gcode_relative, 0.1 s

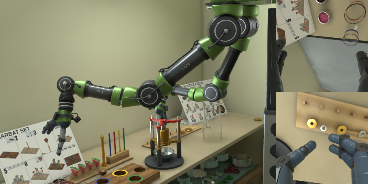R 566 -276 118, -1 1 -100, 0 -100 -1, 22, tips 0 -19 145, 12 20 147, -12 20 147. L 728 505 276, 47 14 -87, -80 49 -35, 126, tips 0 75 145, 12 -74 147, -12 -74 147. Base. Camera -213 1584 744, 44 -88 -20, -90 -43 -5

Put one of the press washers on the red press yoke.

T1 G91 G1 X0.0 Y-0.6 Z-9.2 A0.0 B-0.1 C0.3 S13.5
T1 M100 (thumb) 0.0 1.4 0.2
T1 M100 (index) 0.0 -1.1 0.2
T1 M100 (middle) 0.0 -1.1 0.2
